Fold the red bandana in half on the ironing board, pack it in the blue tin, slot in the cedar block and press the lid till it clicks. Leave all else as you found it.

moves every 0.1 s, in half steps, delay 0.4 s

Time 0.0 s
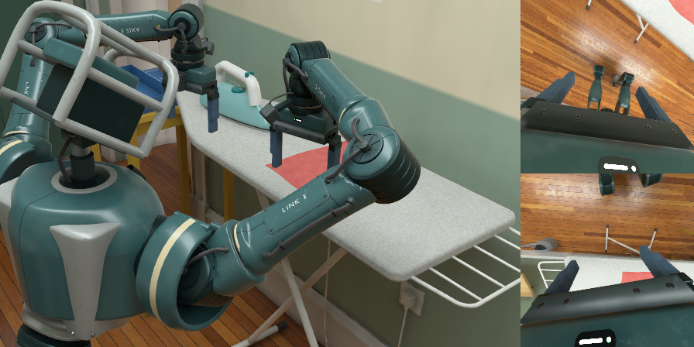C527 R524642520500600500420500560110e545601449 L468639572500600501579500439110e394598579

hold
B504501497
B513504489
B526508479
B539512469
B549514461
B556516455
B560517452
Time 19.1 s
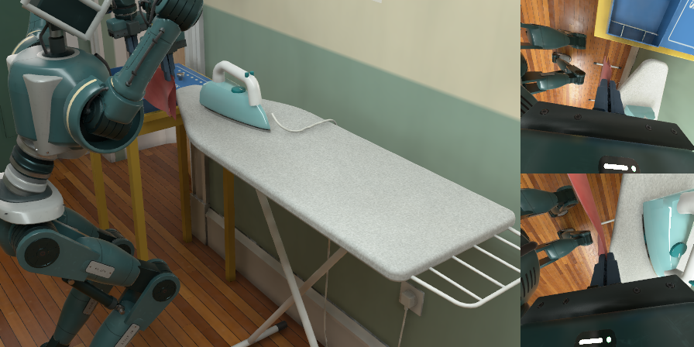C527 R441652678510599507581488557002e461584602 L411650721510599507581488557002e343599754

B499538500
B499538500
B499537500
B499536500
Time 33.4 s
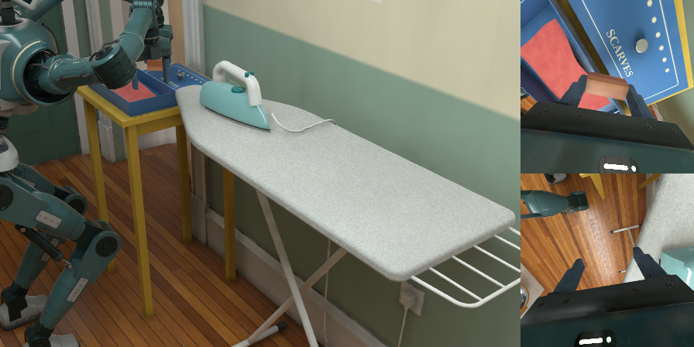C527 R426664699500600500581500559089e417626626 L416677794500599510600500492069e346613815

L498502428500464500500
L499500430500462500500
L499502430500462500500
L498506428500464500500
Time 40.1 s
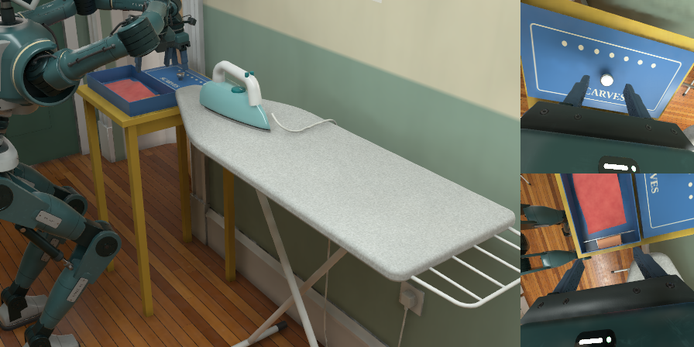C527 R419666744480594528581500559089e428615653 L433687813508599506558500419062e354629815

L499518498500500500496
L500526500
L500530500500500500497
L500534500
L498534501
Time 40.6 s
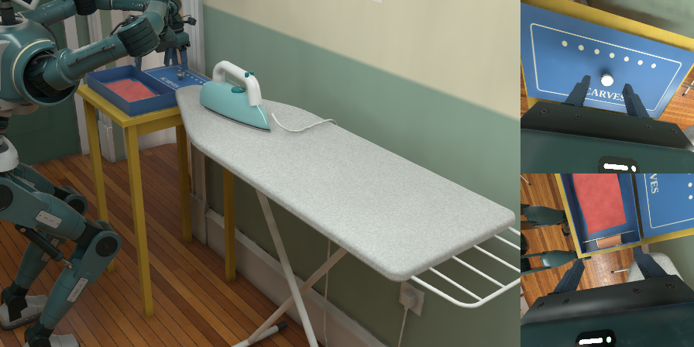C527 R419666744480594528581500559089e428615653 L433687813508599506559500419059e354629815

L498528501e501508502
L500520500e502502499
hold
hold
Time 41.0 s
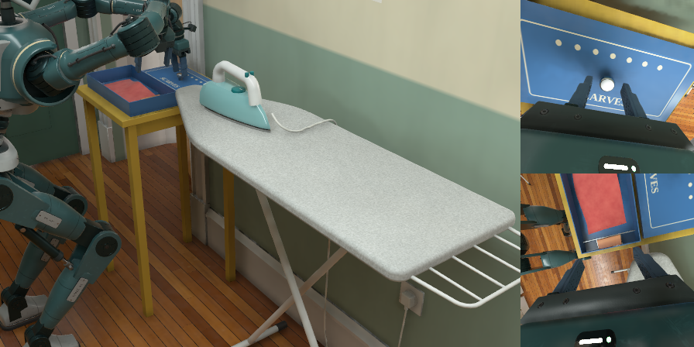C527 R419666744480594528581500559089e428615653 L433694813508599506559500419052e354632816

L500500500
L500500500500500500460
L500500500500500500460
L500500500500500500460
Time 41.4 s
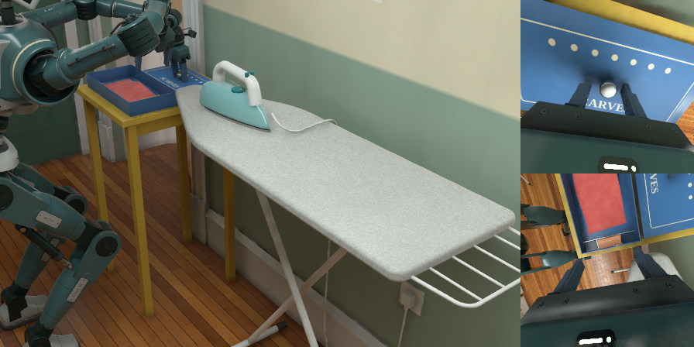C527 R419666744480594528581500559089e428615653 L433698813508599506559500419052e354634816

L500500500500500500460
L500500500500500500466
hold
hold
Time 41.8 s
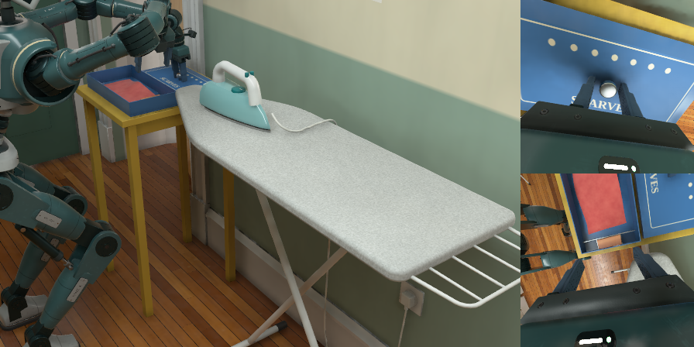C527 R419666744480594528581500559089e428615653 L433698814508599506559500419039e354634816

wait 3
L500482500
L500460500
L500438500
L496428497
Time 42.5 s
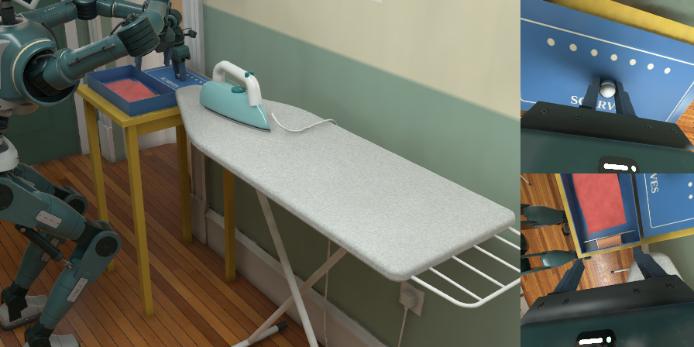C527 R419666744480594528581500559089e428615653 L433698813508599506559500419027e354634816

L481430485
L461442466
L439468451
L426488440
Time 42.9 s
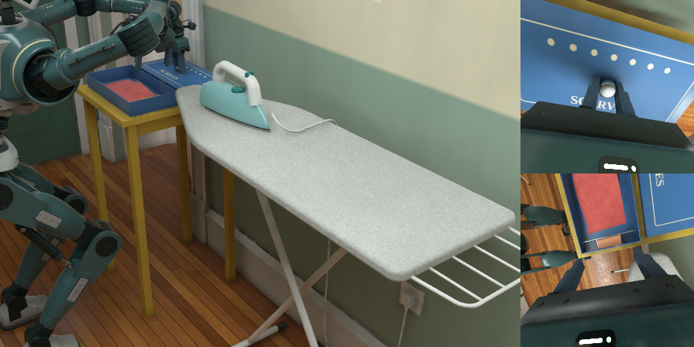C527 R419666744480594528581500559089e428615653 L433689813508599506559500419027e354630815

L422500435498500501500e451466527
L421500434e456468519
L419500435e460472515
L420502436e465476512
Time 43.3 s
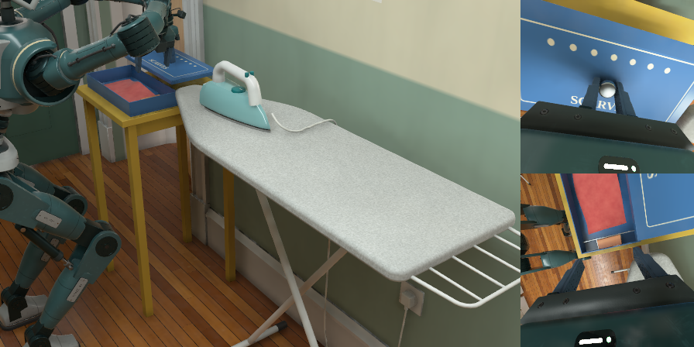C527 R419666744480594528581500559089e428615653 L423679806509599507559500419027e347622819

L428508443e474482507
L442516452e482488505
L457520467e490496503
L472516479e495498503
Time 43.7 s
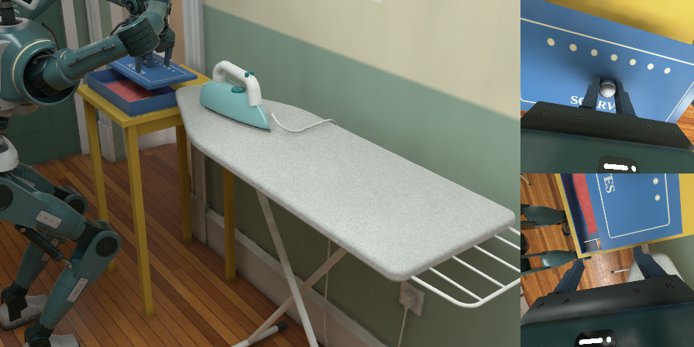C527 R419666744480594528581500559089e428615653 L406679792509599507559500419027e337615824

L485510490
hold
hold
hold
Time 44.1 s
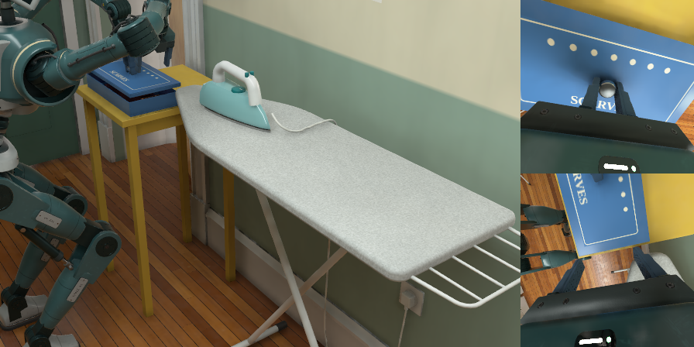C527 R419666744480594528581500559089e428615653 L395683783509599506559500419027e333612825

L502504499
L504508500
L504510500
L502508499
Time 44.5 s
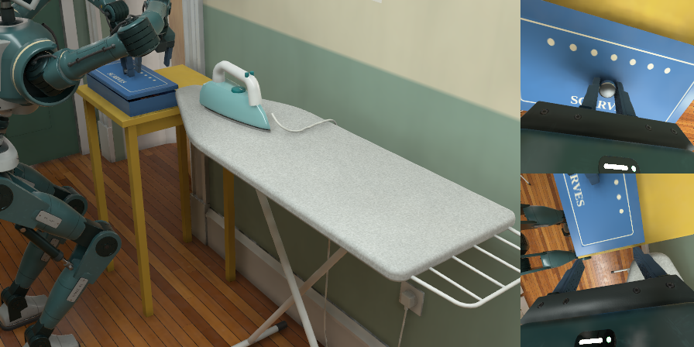C527 R419666744480594528581500559089e428615653 L394684782509599506559500419027e333612825

L500508500
L500510500
L500512500
L499512498
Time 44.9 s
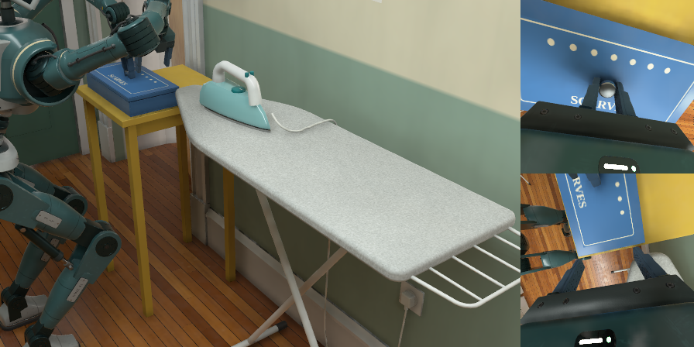C527 R419666744480594528581500559089e428615653 L395686782509599506559500419027e333613825

L500510500
L500506500
L500506500
hold
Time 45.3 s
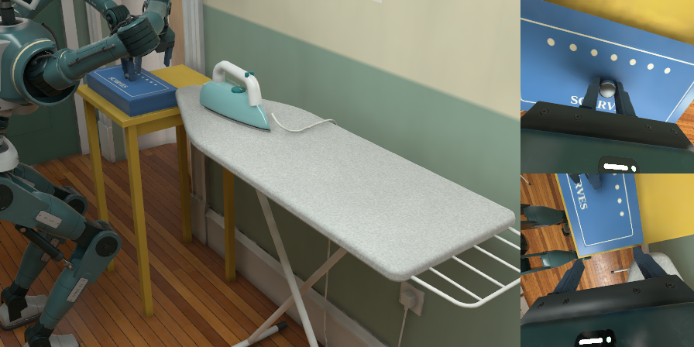C527 R419666744480594528581500559089e428615653 L395688782509599506559500419027e334614825

hold
L500512500
L500518500
L498526501
L500530500
L500534500
L500536500
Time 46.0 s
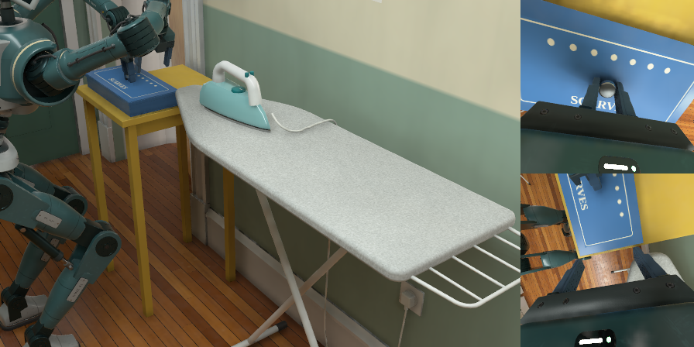C527 R419666744480594528581500559089e428615653 L395689782509599507559500419027e334614825

hold
hold
L500528500
L500518500
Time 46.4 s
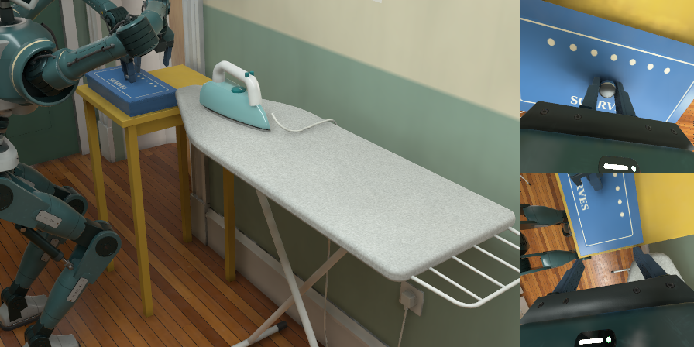C527 R419666744480594528581499559089e428615653 L395689782510599507559500419027e335614826

L500510500
L500504500
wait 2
L500502500
L500502500498500501529
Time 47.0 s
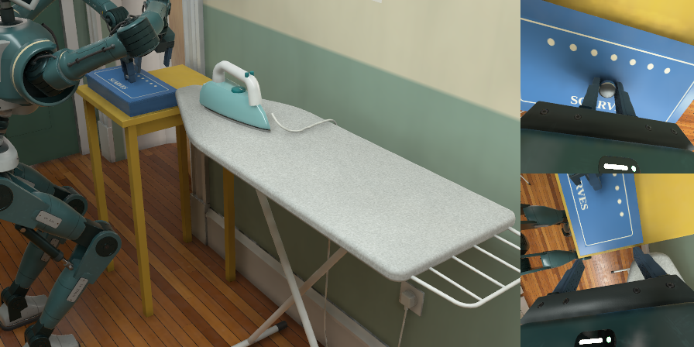C527 R419666744480594528581500559089e428615653 L395689782509599507559500419027e334615826

hold
L500500500500500500500
hold
hold
hold
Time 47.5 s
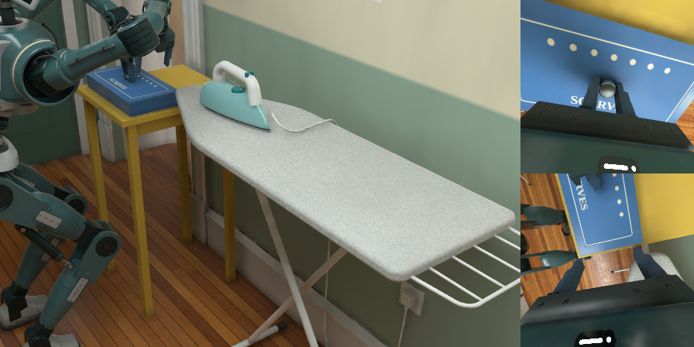C527 R419666744480594528581500559089e428615653 L395689782509599507559500419027e334615826

hold
L500490500
L500478500e493484495
L500464500
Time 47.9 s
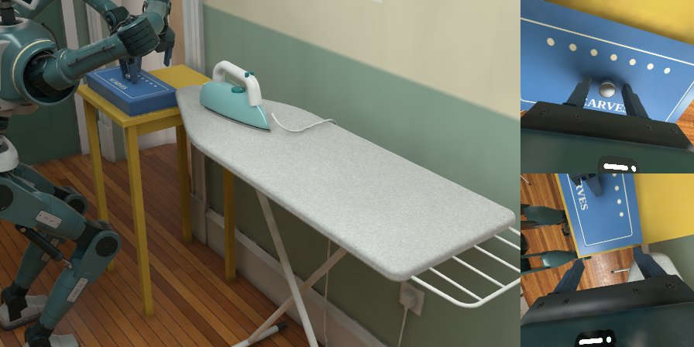C527 R419666744480594528581500559089e428615653 L395689782509599507559500419056e334615826

L496454502
L482444510
L466438516
L456434519
L454438520
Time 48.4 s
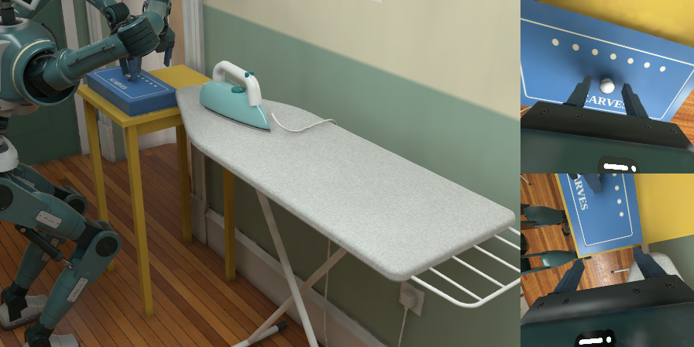C527 R419666744480594528581500559089e428615653 L395686782509599507559500419056e333612825

L459448517e450480509
L466460514
L481476508
hold
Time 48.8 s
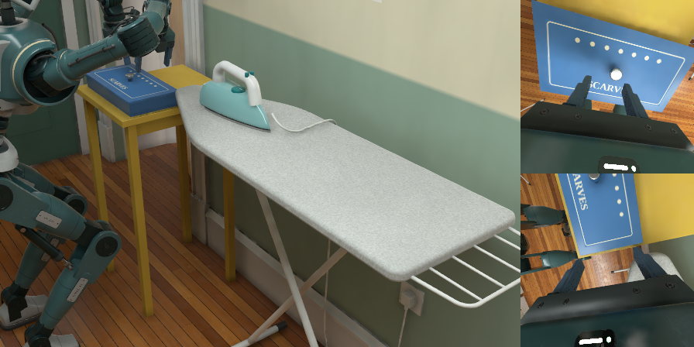C527 R419666744480594528581500559089e428615653 L388671785509599506559500419056e324608827

hold
hold
hold
hold
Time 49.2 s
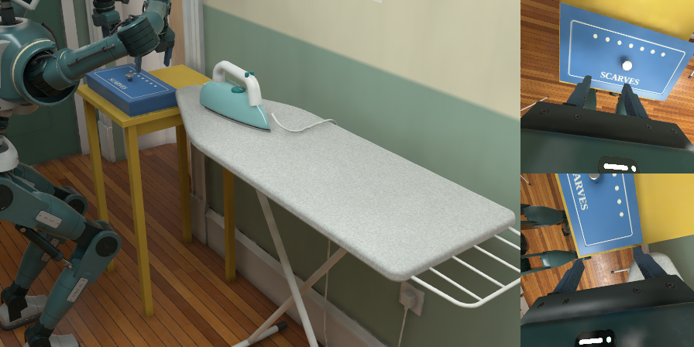C527 R419666744480594528581500559089e428615653 L381662788509599506559500419056e316605829

hold
hold
hold
hold
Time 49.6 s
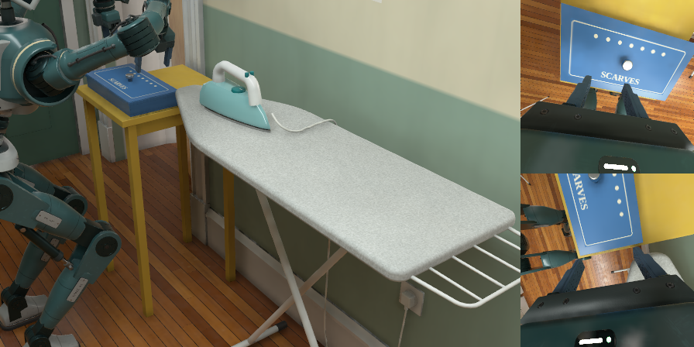C527 R419666744480594528581500559089e428615653 L381662788509599506559500419056e316605829

hold
hold
hold
hold
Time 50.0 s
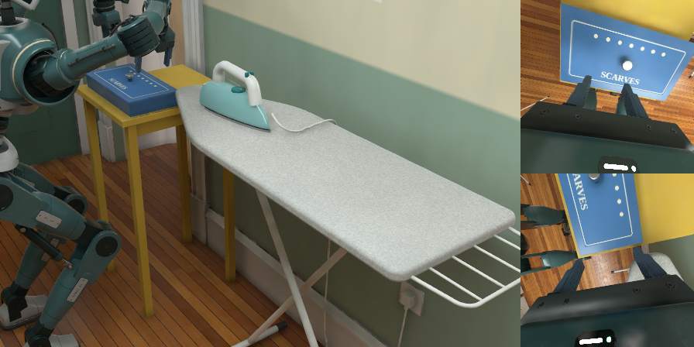C527 R419666744480594528581500559089e428615653 L381662788509599506559500419056e316605829

done
